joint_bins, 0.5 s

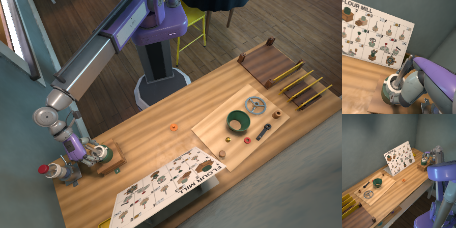R joints 38 93 256 38 -76 -38, 740 -363 152, -1 34 -94, 100 5 0, 49, tips 14 15 122, 23 79 123, 6 78 123, -8 28 64, -17 31 56. Torso joints 642. Base. Camera 980 -56 843, -42 4 -91, 25 97 -8

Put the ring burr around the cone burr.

128 127 128 128 129 127 93 128 124 129 128 130 128 128 130 129 128 128 128 128 128 128 128 128 128 128
